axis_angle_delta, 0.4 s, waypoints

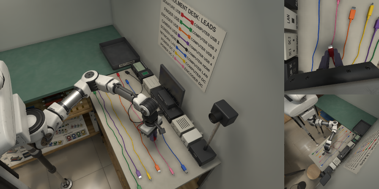R 731 -169 57, 7 -17 -98, -93 -37 0, 16. Base. Camera 444 -601 976, 30 59 -75, 89 -45 1

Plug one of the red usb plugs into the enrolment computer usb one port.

position: 0.7 13.1 0.5; rotation: 0.01 0.02 1.00 25.7; gripper: 0.0
base: 0.0 0.0 0.0
